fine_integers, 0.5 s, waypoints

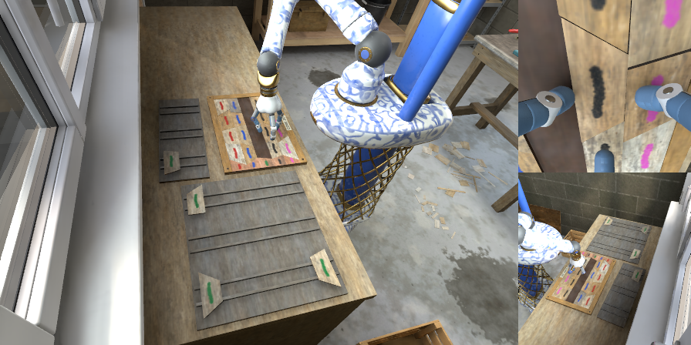R 375 3 22, -9 19 -98, -84 52 17, 61, tips 0 -35 147, 31 17 146, -39 22 147. Base. Camera 703 814 781, -23 -61 -76, -96 25 10
37531,280,2155,-14994,27228,3236,6107,0,-3514,14695,3125,1750,14611,-3875,2218,14656,0,0,0

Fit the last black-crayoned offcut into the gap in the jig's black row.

37249,345,2062,-14987,27222,3360,6174,0,-3543,14646,3109,1753,14618,-3912,2228,14660,6,20,2
